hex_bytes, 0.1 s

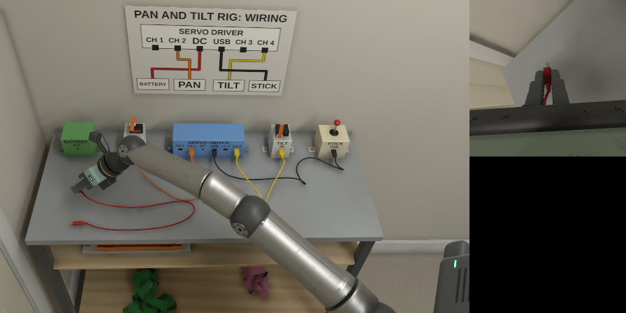R -361 1088 838, -72 69 -4, 36 43 83, 10. Camera 1154, 5 74 67, 100 -7 0

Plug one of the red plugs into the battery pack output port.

85084180080F89B95CFFF
